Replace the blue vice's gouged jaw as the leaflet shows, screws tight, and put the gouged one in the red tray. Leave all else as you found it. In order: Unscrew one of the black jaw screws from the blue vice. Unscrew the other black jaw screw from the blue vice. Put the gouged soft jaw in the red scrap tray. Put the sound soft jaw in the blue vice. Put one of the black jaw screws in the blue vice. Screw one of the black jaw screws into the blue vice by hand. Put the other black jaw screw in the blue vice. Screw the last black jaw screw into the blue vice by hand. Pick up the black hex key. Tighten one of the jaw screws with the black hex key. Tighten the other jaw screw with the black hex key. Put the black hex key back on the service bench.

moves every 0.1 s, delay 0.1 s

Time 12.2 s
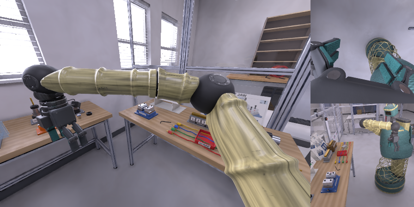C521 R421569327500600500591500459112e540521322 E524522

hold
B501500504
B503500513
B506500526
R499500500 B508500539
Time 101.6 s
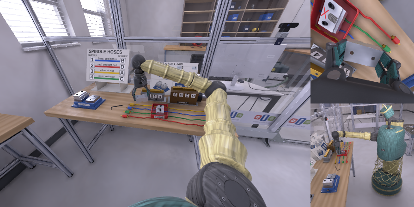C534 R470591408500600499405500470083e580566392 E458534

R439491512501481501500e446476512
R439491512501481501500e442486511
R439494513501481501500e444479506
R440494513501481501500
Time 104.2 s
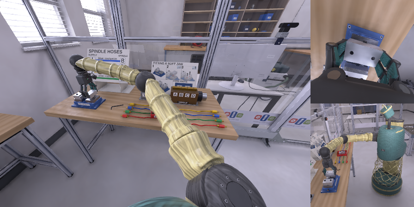C534 R376594427500600500483500401083e488555387 E458534

R500505499
R500505499
R500504500
R500503500
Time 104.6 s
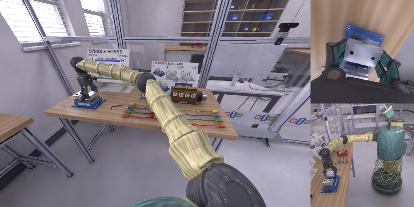C534 R376597427500600500483500401083e488557387 E458534

R500501500
hold
R500499499
hold
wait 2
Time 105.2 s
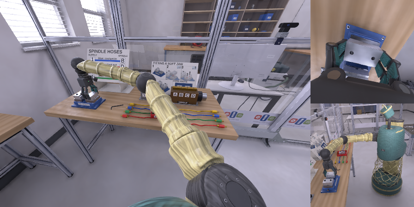C534 R376598427500600500483500401083e488557387 E458534

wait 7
R500498500500500500513
R500499500
hold
R500500499
hold
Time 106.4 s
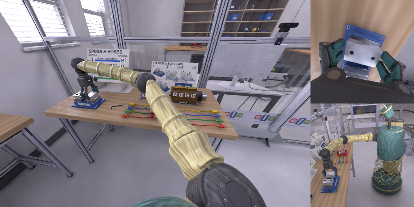C534 R376598427500600500483500401096e488557387 E458534

R500498500
R500494500
R500488499
R500482499
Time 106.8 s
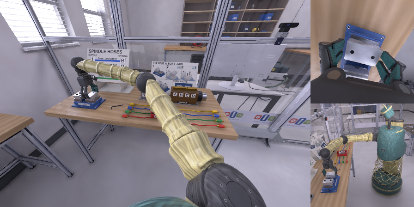C534 R376595427500600500483500401096e488556387 E458534

R506478498500497500500
R514477496500493500460
R526480494500488500460
R537487492500483500460
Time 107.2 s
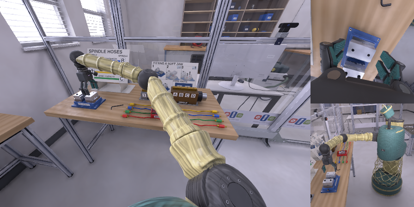C534 R383586425500600500494500400077e495551389 E458534

R548494490500478500460
R557498488499474499464
R561501487499472499500e563509514
R561503486499472499500e562512511
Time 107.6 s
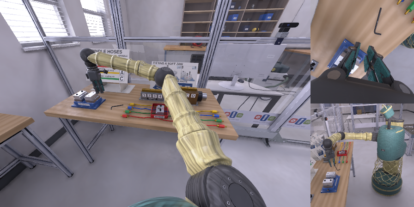C534 R406585421499600501531501405020e521553395 E458534

R561503486499472499500e563503505
R562502486499471499500e564495500
R562501485498471499500e561501498
R561502486498471499500e560507496
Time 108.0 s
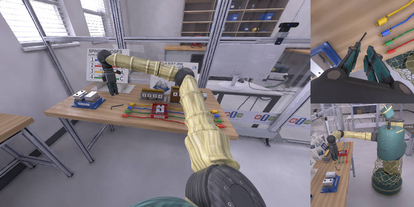C534 R433586414499600501568501427020e550553396 E458534

R561504487499471499500e560510493
R561503486499472499500e559511490
R562502486499472499500e556514488
R562502486499471499500
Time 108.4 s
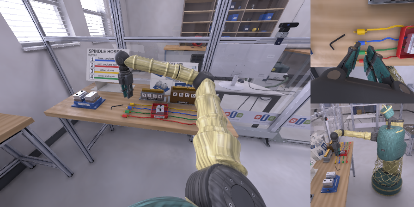C534 R461587408499600501593501463020e576559392 E458534

R562503486499471499500
R561502486499471499500
R560502486499472499500
R558504487499473499500
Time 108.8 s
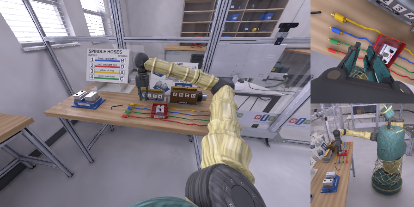C534 R488588402499600501600501506020e602565382 E458534

R550505489499476499500
R540505491499480499500
R527505494500486498500
R515505496500491499500
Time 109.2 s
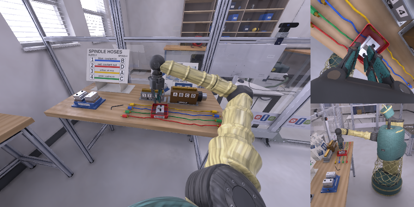C534 R506591398499600501593500536020e617570372 E458534

R506504498
R502502499499499499500
hold
hold
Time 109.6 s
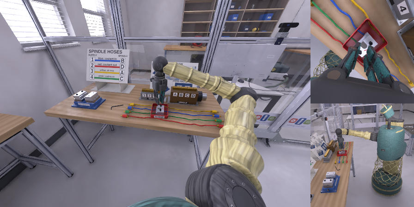C534 R508592398500600500592500539020e619571371 E458534

R501502497
R502504495
R503508492
R503512491
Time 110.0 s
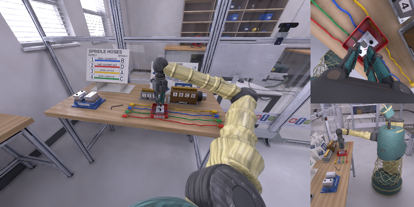C534 R509594396500600500592500539020e620572370 E458534

R503515491
R503517491
R502516494
R501513497
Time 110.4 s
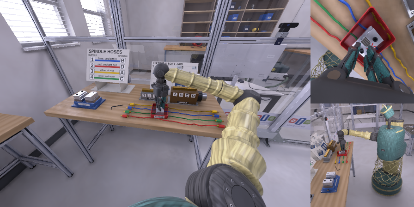C534 R510601393500600500592500539020e623574368 E458534

R500509498
R500505499
hold
hold
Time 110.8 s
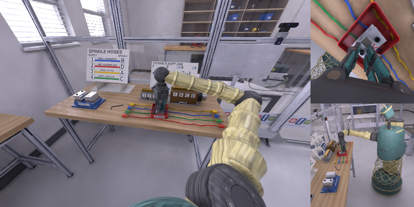C534 R510604393500600500592500539020e624574367 E458534

R499499500500500500480
hold
R500500499
R500500499
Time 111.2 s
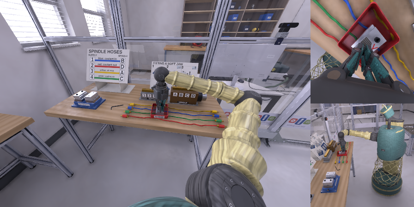C534 R510604393500600500592500539007e624574367 E458534

hold
hold
R500496499
R500491499
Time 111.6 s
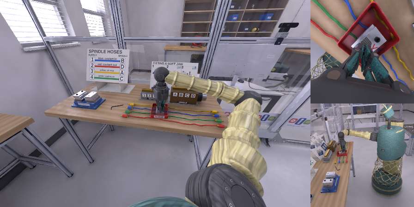C534 R510604392500600500592500539007e624574367 E458534

R499484500
R499479500
R497473500
R493470501500499500500
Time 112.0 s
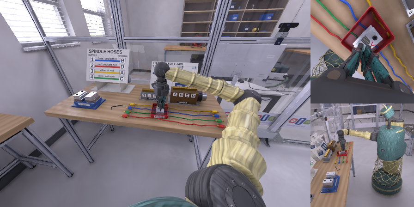C534 R510595393500600500592500539006e622572369 E458534

R483474503500498500500e481492515
R472479505500497500500
R460486508500496499500
R450490510501495500500
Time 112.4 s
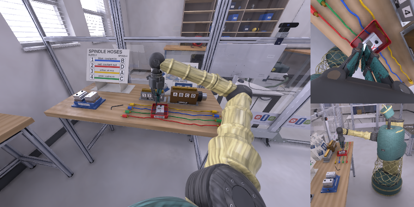C534 R498585395500600499590500543006e609567377 E458534

R443494511501495500500
R441495511501495500500
R439496512501494501500e445488523
R439496512501494501500e446487519
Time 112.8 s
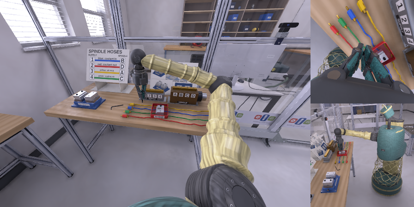C534 R472583400501600500586499551006e586560389 E458534

R439496512500494501500e446478514
R440495512501494501500
R440495512501494501500
R440497512501494501500
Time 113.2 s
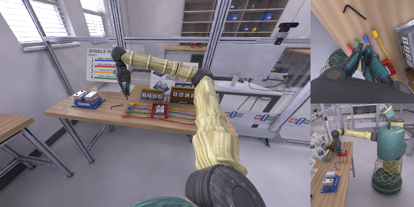C534 R445581406501600499581500558006e561552394 E458534

R439497512501494501500
R439496512501494501500
R439495512501494501500
R440496512501494501500e439496497
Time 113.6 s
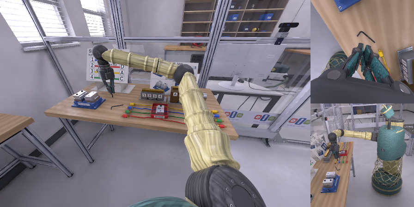C534 R418579412501600499575500566006e534547395 E458534

R440497513502494501500e438498494
R440498513502495501500
R442498511501495501500
R446500510501494501500
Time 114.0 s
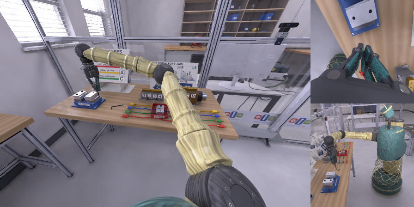C534 R392578417501600499569501572006e506546391 E458534

R456503510502495501500
R467505508502497500500
R480505505501498501500
R490505503501499501500
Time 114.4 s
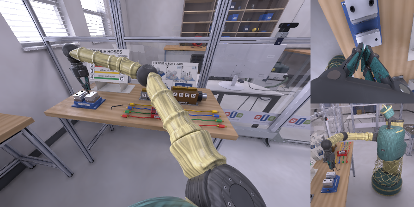C534 R377579420501600499565500576006e489546385 E458534

hold
hold
hold
R500500499
